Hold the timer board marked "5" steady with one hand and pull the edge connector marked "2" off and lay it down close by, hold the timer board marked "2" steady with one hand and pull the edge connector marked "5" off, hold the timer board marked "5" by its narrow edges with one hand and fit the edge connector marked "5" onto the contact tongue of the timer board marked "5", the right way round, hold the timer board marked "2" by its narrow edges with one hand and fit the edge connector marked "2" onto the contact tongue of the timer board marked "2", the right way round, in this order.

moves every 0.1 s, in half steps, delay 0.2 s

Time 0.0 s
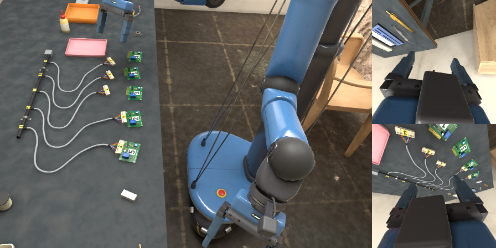C548 R448652485479588458587497451094e537619519 L535652298466583455584504446094e575625399

hold
R502500496501496503500 L497500505499506497500
R505502489504490506500 L491502514497516492500
R510504478509480513500 L480506528494534484500
R515508465515468520500 L467508544492556476500
R521512452520456527500 L456510559489576468500
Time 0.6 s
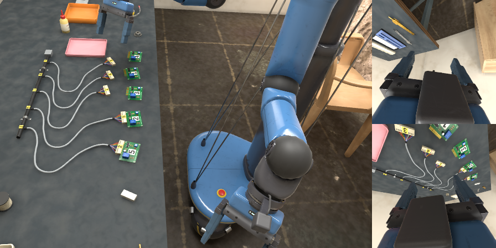C548 R448653483478588459590502456094e538619519 L534652300466583456578499438094e575625399

R524514441525446532500 L449512569487590463500
R526514437527440535500 L446516574485598462500
R526516437527438535500 L446518574486602464500
R526518437527438535500 L448518575487602467500
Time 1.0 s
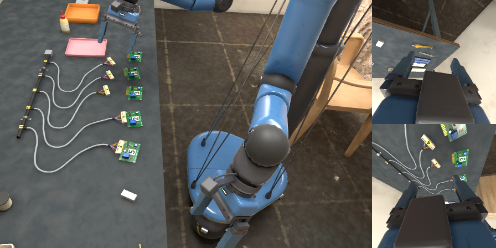C548 R453655472473589465596527494094e543621515 L523655314466589470526478406094e573626402

R524520436528436538494 L448518575486602469500
R526522437528434538500 L448520575487604472500
R527522435529434536500 L448522575488606474500
R527522435531434537500 L449522573489606477500
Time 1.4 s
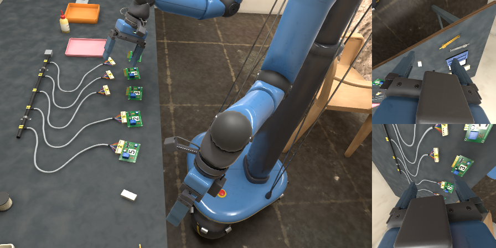C548 R459660458463588469575548546094e550623512 L512659330472595485446471421094e571626403

R525526434530432539500 L450522571491606478474
R525528434530430539500 L450524571491606478500
R525526434532430540500 L450524571492606480500
R528528433531432542500 L451526569495606482500
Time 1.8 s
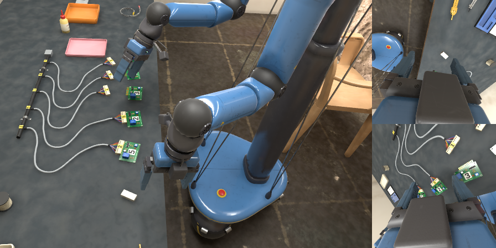C548 R465665443455583467525547585088e555624510 L500664346483598496402482490094e567625403

R528530433531432542500 L451526569497606483500
R528532433527434540500 L451528569497606483500
R529534432523442535500 L452528568499606484500
R530536434519454529500 L452530568501600485500
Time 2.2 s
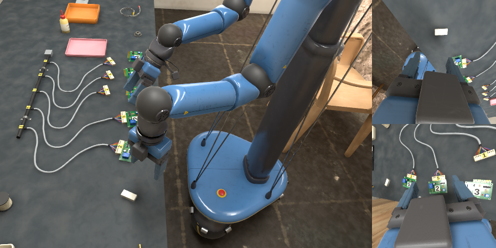C548 R471672428448576461465523591088e558624507 L489670362496600500425497566068e560624403

R527536435513468520500 L449530569503590486500
R523532442507480512500 L449532569503572488500
R520528454 L446534570503554493500
R515518469500498500500 L451532565503534495500
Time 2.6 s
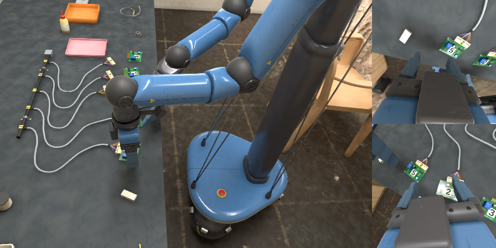C548 R477680413447571454435502576088e557623502 L478677377508600499489501599068e549621404

R510508485500498500500 L454528558501518498500
R504504495 L466520543500508500500
L480512528
L491506514
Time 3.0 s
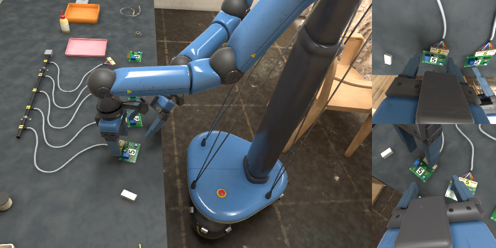C548 R480684407447571453433500574088e556621498 L467685391512599498512500599068e539617407

L496502505
hold
R500500500
hold
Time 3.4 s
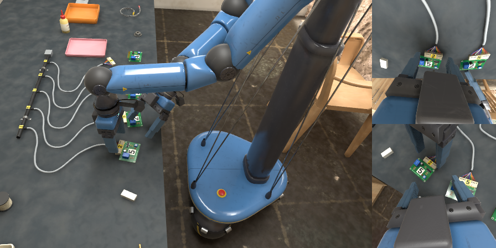C548 R480684407447571453433500574088e556621497 L465686394512599498512500599068e536616408

hold
L500504500
L500512500
L500520500
L500524500
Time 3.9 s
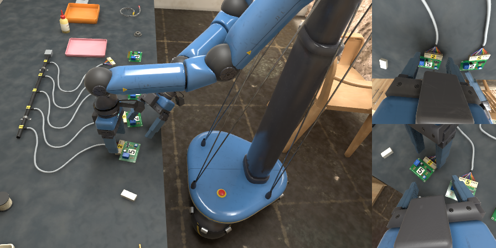C548 R480684407447571453433500574088e556621497 L465687394512599498512500599068e536616408

L500524500
L500520500
L500512500
L500506500
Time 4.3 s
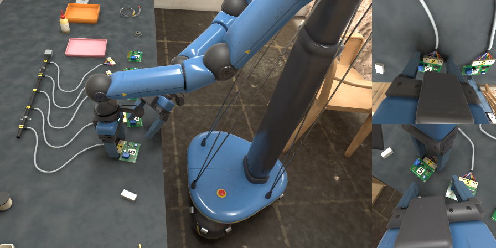C548 R480684407447571453433500574088e556621497 L465693394512599498512500599068e534615408

hold
hold
L500500500500502500472
hold
L500500500500500500500
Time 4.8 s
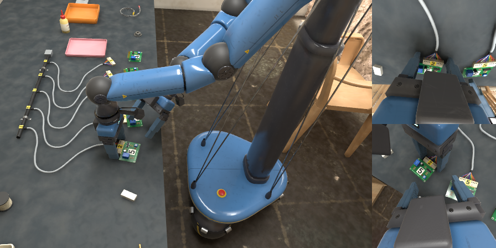C548 R480684407447571453433500574088e556621497 L465693394512599498512500599068e534615408

hold
hold
hold
hold
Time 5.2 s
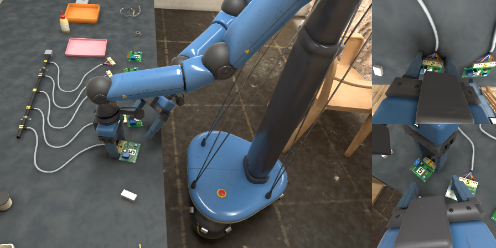C548 R480684407447571453433500574088e556621497 L465693394512599498513500599052e534615408

hold
L499498497500496500500
L500496496500490500500
L499496493500482500500
L498496490500474500500
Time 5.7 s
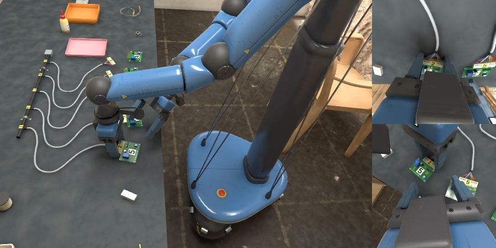C548 R480684407447571453433500574088e556621497 L465693393512599499510500599052e534614408

L498496490500468500500
L499498488500464500500
L500498487500464500500
L500498487500464500500
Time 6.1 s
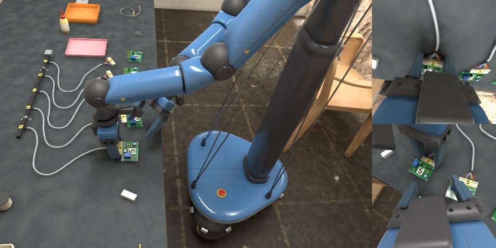C548 R480684407447571453433500574088e556621497 L464693391512599501489500599052e533614406

L502500487500464500500
R501500498 L502500487500464500500
R502500487 L502500487500464500500
R500498473 L504498487500464500500
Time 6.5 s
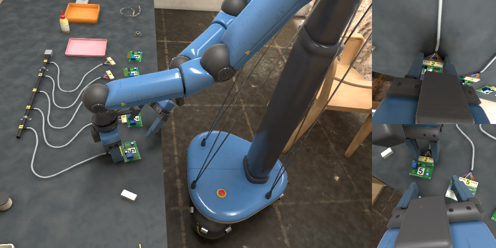C548 R480684407447571453433500574088e556621497 L464693388511599505462500592052e532613404

R501498456 L505500489500468500500
R501500447 L504502491500474500500
R501498456500502500500 L503504493500482500500
R501498471 L502502496500488500500
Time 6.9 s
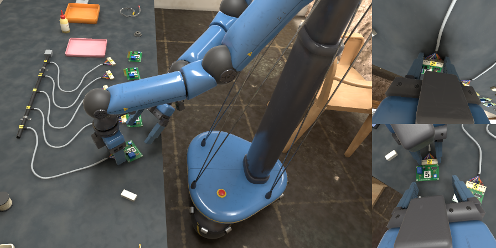C548 R480684400447571453433500574088e554619492 L465693386510599508439500579052e533614403

R502500487 L501500498
hold
hold
hold
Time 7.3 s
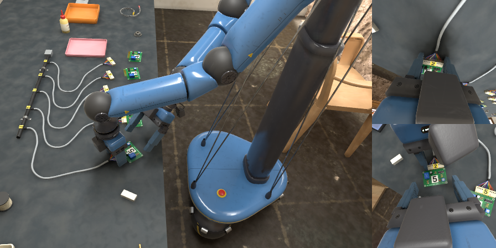C548 R480684394447571453434500575088e551615486 L465693385509599508433500575052e534614402

hold
R496502498
R495508496
R490514493
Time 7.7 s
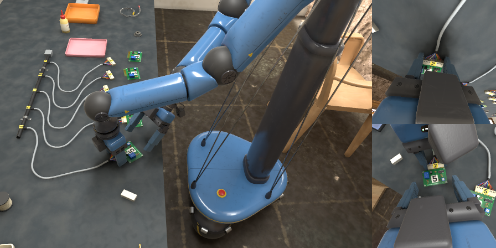C548 R480684395447571453434500575088e551615486 L465693385509599508434500575052e534614402

R489518490
R489520490
R489518490
R490514493
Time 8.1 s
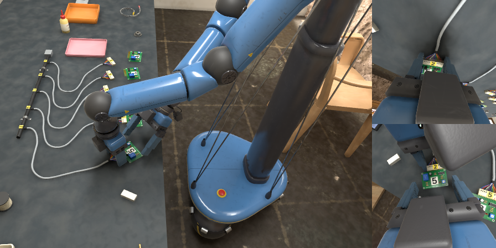C548 R477688393447571453434500575088e547611480 L465693385509599508434500575052e534614402

R494510495
R497508496
R499504497
R500502500
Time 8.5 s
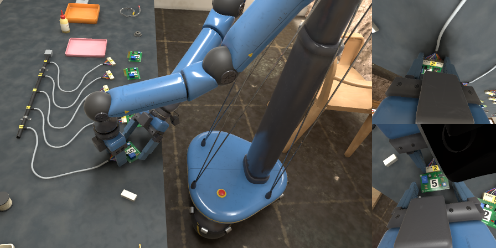C548 R476691391447571453434500575088e544608476 L465693385509599508434500575052e534614402

hold
hold
R500500500500500500475
hold
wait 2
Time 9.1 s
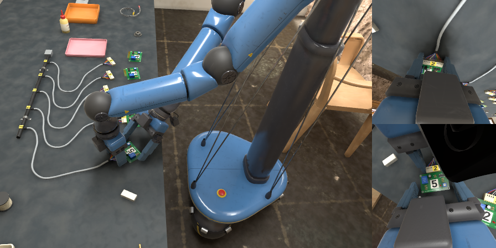C548 R476691391447571453434500575088e543606475 L465693385509599508434500575052e534614402

hold
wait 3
L498500499
L495500496
L490498493
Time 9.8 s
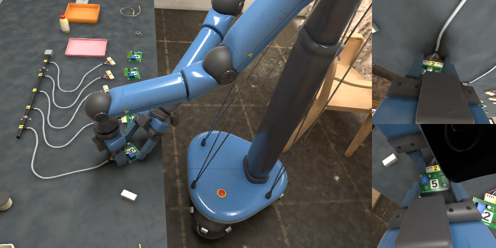C548 R476691391447571453434500575074e543606475 L465693385509599508434500575052e534614402

L487498489
L483498485
L481498484
L481498484
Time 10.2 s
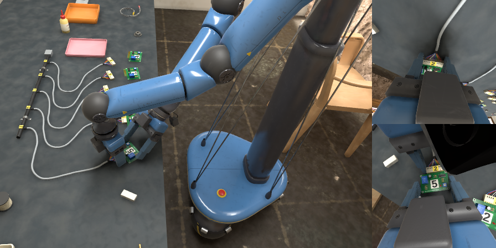C548 R475691390447570453434500575074e543605474 L465693384510599509434500575052e532612401

L487498489
L494498495
R502498501500500500514
L498498499
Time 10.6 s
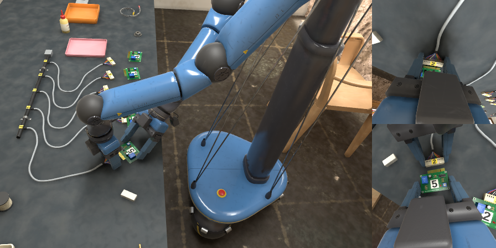C548 R476691391447571453434500575074e543606475 L461693381509599508434500575052e528610399

hold
hold
hold
hold
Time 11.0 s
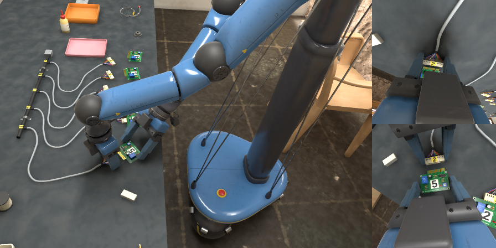C548 R476691391447571453434500575085e543607475 L461693381509599508434500575052e527609399

hold
hold
R499492502 L501492498
R498484504500502500500 L503484495500502500500
R500474518500506500500 L504480487500512500500
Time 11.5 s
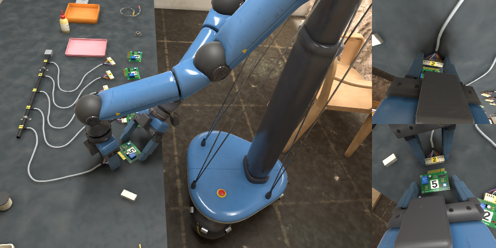C548 R476691391447571453434500575088e543606475 L461693381509599508434500575052e528609399

R501470534500512500500 L506480478500524500500
R501478558500522500500 L508486470500536500500
R498486577500530500500 L508494466500546500500
R499494589500536500500 L507498463500552500500
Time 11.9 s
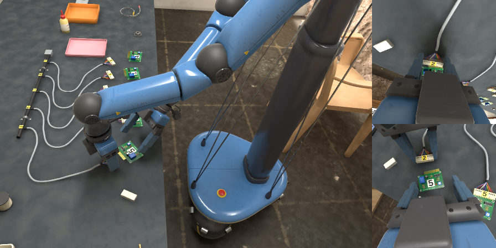C548 R475686396444571457439500579088e548613482 L462689377510599507444500583052e529610399

R498496592499538502500 L508498460498552499500
R499498589499536502500 L508502460498552499500
R500498578502534501500 L508506461500550500500
R499498553502524501500 L507508468500542500500
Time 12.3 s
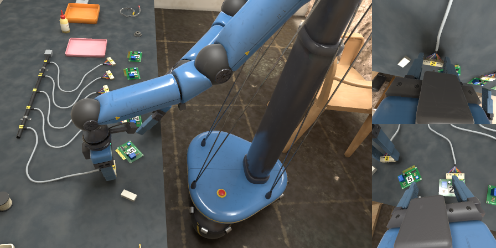C548 R475684416435571473462500593088e556620495 L463689369512599502480500598052e528609396

R499498529500512500500 L506510474499534502500
R501500512500506500500 L503514484499520502500
L503516495500508500500
L500512500
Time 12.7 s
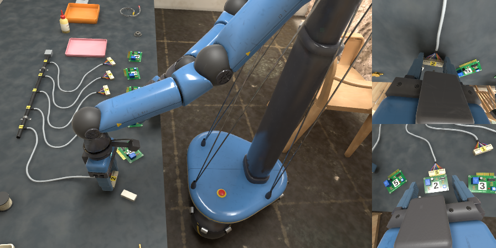C548 R475684426432571483476500597088e559622500 L465691362512599499510500599052e527608393

R500500500 L500508500
hold
hold
L500498500500500500517
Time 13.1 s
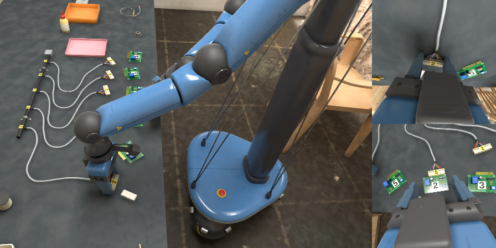C548 R475684426431571484477500597088e559622500 L465693362512599499512500599052e526606392

hold
hold
hold
hold
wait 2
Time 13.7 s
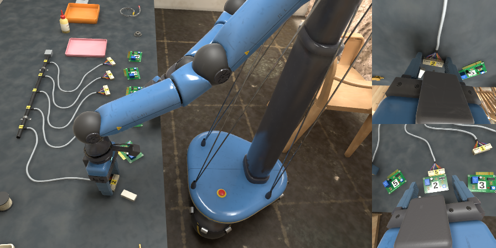C548 R475684426431571484477500597088e559622500 L465693362512599499512500599067e526606392

hold
L501492503
L500484504
L501476516500498500500
L502470532500496500500
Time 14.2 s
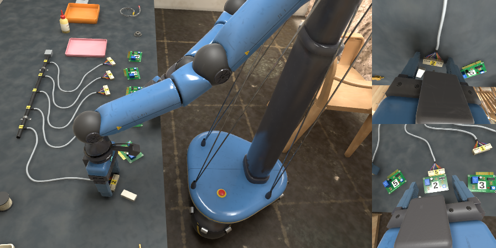C548 R475684426431571484477500597088e559622500 L465693362512599499512500599069e527607393

L501478554500492500500
L498490572500488500500
L497496583500486500500
L498496586500486500500
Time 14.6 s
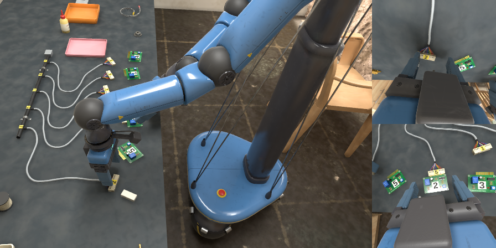C548 R475684426431571484477500597088e559622500 L465687369512599499509500600069e531611397

L500498587501486498500
L500500587501486498500
L498498588502486501500
L498498588502486501500
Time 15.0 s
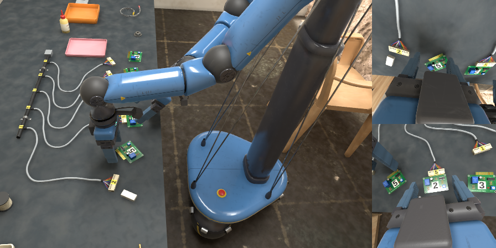C548 R475684426431571484477500597088e559622500 L464687388512599500498500600069e534614405

L500498587500486500500
L498498586500486500500
L497498583502488501500
L498498577502488501500
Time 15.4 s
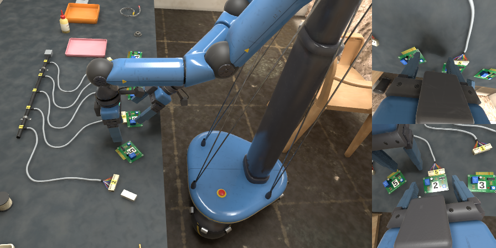C548 R475684426431571484477500597088e559622500 L464686407512599501487501599069e536616412

L500498555500490500500
L499498535
L500500518501498498500
hold
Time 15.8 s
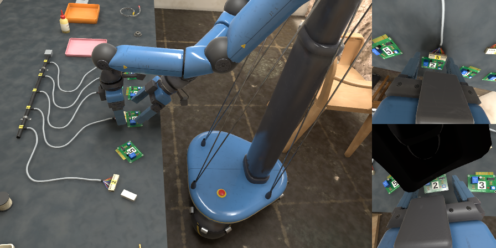C548 R475684426431571484477500597088e559622500 L464686423512599502478501597069e536616418

L500500500502500501500
hold
hold
hold
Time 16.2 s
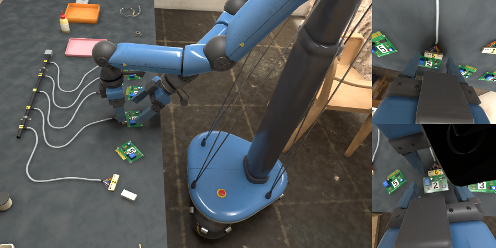C548 R475684426431571484477500597088e559622500 L463686426512599503477500597069e535616419

R500504500 L500504500
R500512500 L499510497
R500520500 L499518497
R500526500 L498526499
R500524500 L500524500
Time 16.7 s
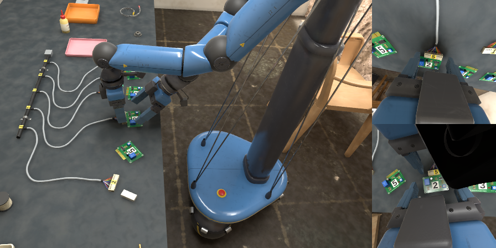C548 R475685426431571484477500597088e559622499 L463687425512599503477500597069e535616418

R500518500 L500518500
R500512500 L500512500
R500506500 L500508500
hold
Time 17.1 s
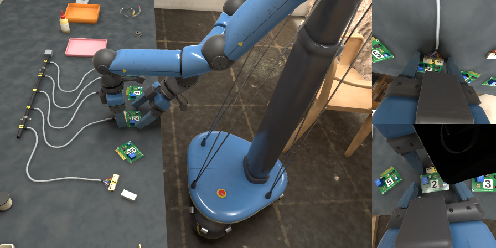C548 R475690426431571484477500597088e558622498 L463692425512599503477500597069e534615419

R500500500
R500500500500500500475 L500500500500500500472
hold
hold
hold
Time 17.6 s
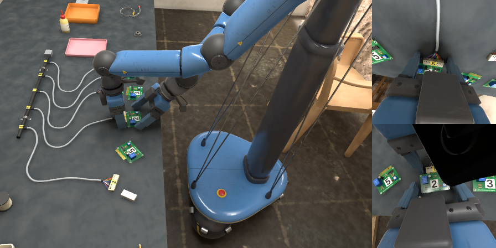C548 R475691426431571484477500597088e557621498 L463694425512599503477500597069e533615419

hold
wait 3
L498498499
L494498499
L488498497
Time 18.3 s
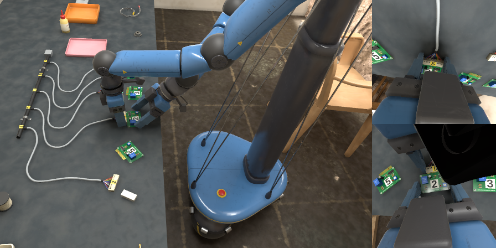C548 R475691426431571484477500597074e557621498 L463693425512599503477500597052e533615419

L485498495
L480498495
L476498495
L474496494
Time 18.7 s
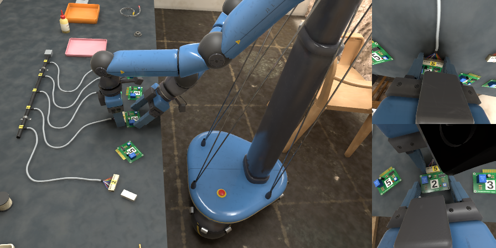C548 R474691426431570483477500597074e557621497 L462693425513599503477500597052e531613418

R506502501501500498500 L482498496
L492500498
R500500500500500500514 L498500499
L500498500
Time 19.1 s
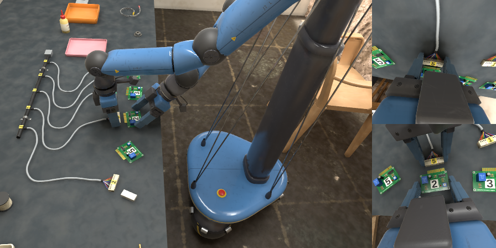C548 R475691426431571484477500597074e557622498 L458693424512599503477500597052e527611418

hold
hold
hold
hold
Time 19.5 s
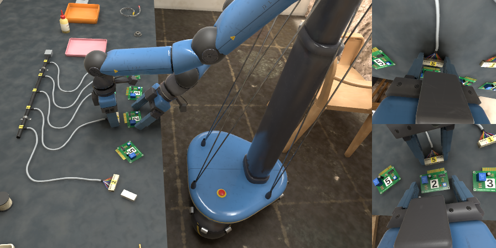C548 R475691426431571484477500597088e557621498 L457693424512599503477500597052e526610418

R500492500 L500492500
R500484496 L500484496
R500476487500496500500 L503476486500496500500
R501470471500490500500 L505472471500492500500
R502476450500480500500 L505480449500484500500
